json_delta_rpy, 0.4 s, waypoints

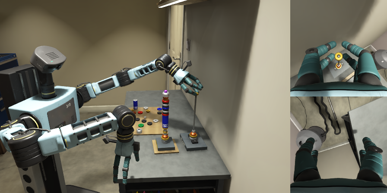R 530 -173 108, 0 0 -100, 0 100 0, 112, tips 19 -66 131, 19 66 131, -19 66 131, -19 -66 131. L 745 234 308, 82 -14 -55, -17 -99 -1, 11, tips 19 15 130, 19 -13 129, -19 -18 131, -19 18 131. Base. Camera 810 -774 658, -30 88 -36, 95 31 -2

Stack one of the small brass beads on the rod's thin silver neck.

{"right": {"position": {"x": -0.1, "y": 0.1, "z": 0.1}}, "left": {"position": {"x": 0.7, "y": -0.1, "z": -145.3}, "rotation": {"roll": 0.0, "pitch": 0.0, "yaw": -0.1}, "grip": 0.11, "thumb": {"thumb_x": 0.0, "thumb_y": -0.1, "thumb_z": -0.4}, "index": {"index_x": 0.0, "index_y": -0.3, "index_z": -0.1}, "middle": {"middle_x": 0.0, "middle_y": 4.9, "middle_z": -1.6}, "ring": {"ring_x": 0.0, "ring_y": -5.6, "ring_z": -1.7}}, "base": {"forward": -0.1, "left": 0.1, "turn_left": 0.0}}
